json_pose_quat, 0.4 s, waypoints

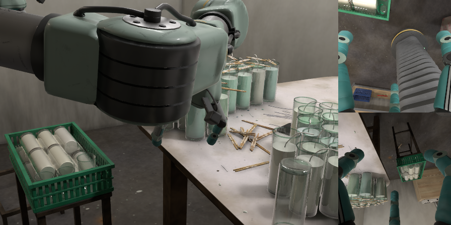R 404 -506 158, 27 34 -90, -17 94 31, 111, tips 0 -65 147, 54 31 147, -54 31 147. L 498 -32 265, 0 0 -100, 0 -100 0, 142, tips 0 82 147, 71 -41 147, -71 -41 147. Camera -275 -727 453, 88 32 -35, 34 -94 1
{"right": {"position": [0.404, -0.506, 0.158], "rotation": [0.150, -0.061, 0.973, 0.167], "gripper": 0.111, "thumb": [0.000, -0.065, 0.147], "index": [0.054, 0.031, 0.147], "middle": [-0.054, 0.031, 0.147]}, "left": {"position": [0.498, -0.032, 0.265], "rotation": [0.000, 1.000, 0.001, 0.000], "gripper": 0.142, "thumb": [0.000, 0.082, 0.147], "index": [0.071, -0.041, 0.147], "middle": [-0.071, -0.041, 0.147]}}

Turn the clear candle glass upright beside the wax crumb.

{"right": {"position": [0.340, -0.586, 0.106], "rotation": [0.355, 0.057, 0.923, 0.138], "gripper": 0.108, "thumb": [0.000, -0.062, 0.147], "index": [0.053, 0.031, 0.147], "middle": [-0.053, 0.031, 0.147]}, "left": {"position": [0.498, -0.033, 0.265]}}
